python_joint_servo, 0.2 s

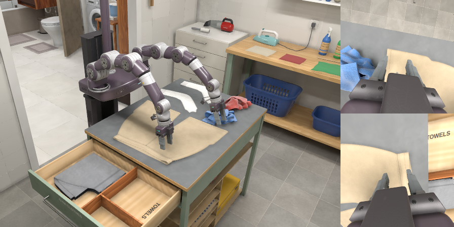R joints 3 52 14 71 1 35 -3, 593 -213 925, 15 0 -99, -1 -100 0, 51. L joints 0 69 1 54 0 32 -1, 705 183 928, 40 -1 -92, -2 -100 0, 52. Torso joints 762. Base. Camera 1351 -1251 1911, -50 69 -52, 80 60 4
right.servo_j([0.049, 0.905, 0.236, 1.231, 0.016, 0.618, -0.053])
right.gripper.move(0.051)
left.servo_j([-0.007, 1.212, 0.025, 0.939, 0.006, 0.550, -0.018])
left.gripper.move(0.052)
torso.move(0.762)
base.move(0.000, 0.000, 0.000)

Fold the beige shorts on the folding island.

right.servo_j([0.059, 1.050, 0.191, 1.081, 0.011, 0.653, -0.060])
left.servo_j([-0.008, 1.325, 0.003, 0.826, -0.002, 0.534, -0.012])
